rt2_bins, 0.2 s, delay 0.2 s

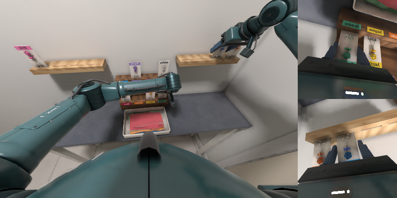R 606 -343 346, 65 7 -76, -10 100 1, 63. L 544 -83 129, 61 5 -79, -10 100 -1, 55. Base. Head 0 48. Camera 108 0 541, 67 0 -74, 0 -100 0

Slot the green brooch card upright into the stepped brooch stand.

0 128 128 128 128 128 128 110 128 128 125 128 128 128 135 128 128 128 128 128
